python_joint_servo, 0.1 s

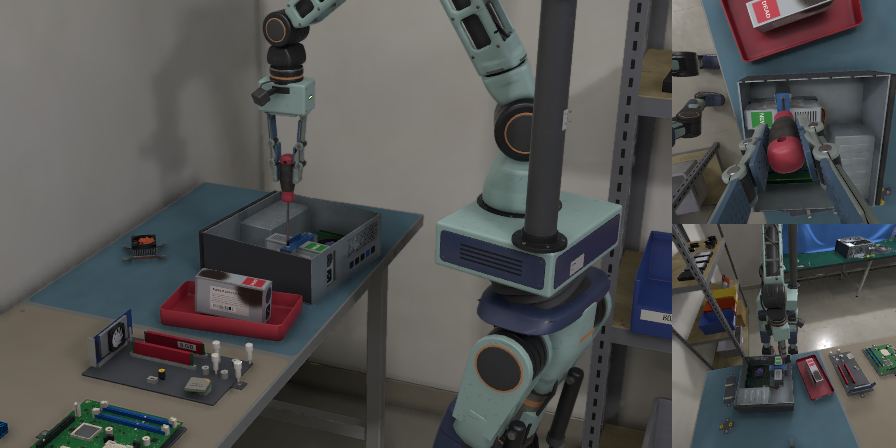R joints -30 23 -21 107 11 51 75, 477 108 258, 1 1 -100, 94 33 1, 29. Torso joints 435. Base. Camera -775 1574 945, 56 -73 -38, -79 -61 0
arm.servo_j([-0.528, 0.399, -0.359, 1.876, 0.185, 0.888, 1.315])
arm.gripper.move(0.029)
torso.move(0.435)
base.move(0.000, 0.000, 0.000)

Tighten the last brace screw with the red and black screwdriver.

arm.servo_j([-0.613, 0.420, -0.463, 1.879, 0.234, 0.893, 1.762])
arm.gripper.move(0.019)
